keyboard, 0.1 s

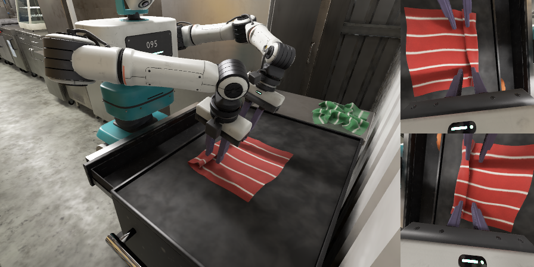R 41 382 501, -8 95 32, 76 26 -59, 27. L 131 381 615, -33 94 -1, -76 -26 59, 26. Base. Camera 1382, 0 53 85, 100 0 0

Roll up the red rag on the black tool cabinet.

R> r4 w1 k1 l1 z3 L> a1 r4 k1 l1 z3
